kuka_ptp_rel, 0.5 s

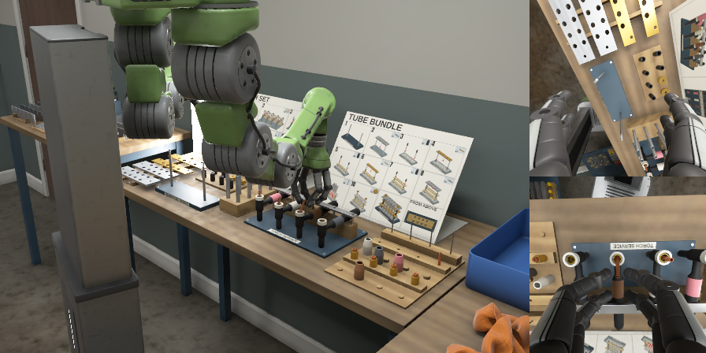R joints -38 23 27 58 120 150 50, 469 113 961, -10 -3 -99, -29 96 0, 16, tips 18 -16 147, 18 16 147, -18 16 147, -18 -16 146. L joints 61 -6 84 38 114 155 -132, 301 588 1068, 0 0 -100, 100 -9 0, 126, tips 18 74 147, 18 -74 147, -18 -74 147, -18 74 147. Torso joints 802. Base. Camera -263 -995 1529, 44 82 -35, 88 -48 0

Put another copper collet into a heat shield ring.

R: PTP_REL {A1 0.00, A2 -0.05, A3 0.06, A4 0.01, A5 -0.02, A6 0.03, A7 -0.02}
R: GRIP(0.0)
R: SET_thumb({thumb_x 0.0, thumb_y 9.6, thumb_z 0.1})
R: SET_index({index_x 0.0, index_y -7.9, index_z 0.1})
R: SET_middle({middle_x 0.0, middle_y -8.0, middle_z 0.1})
R: SET_ring({ring_x 0.0, ring_y 8.1, ring_z 0.1})
